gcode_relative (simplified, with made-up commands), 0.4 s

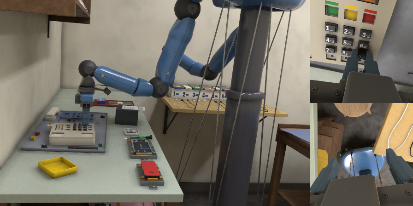R 567 -66 136, 0 0 -100, 0 -100 0, 94. L 197 614 59, 0 0 -100, 93 -37 0, 16. Base. Camera -1040 1137 441, 80 -57 -21, -56 -82 8

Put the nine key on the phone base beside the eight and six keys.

T2 G91 G1 X-0.2 Y-0.8 Z-5.0 A0.0 B0.0 C0.0 S12.4
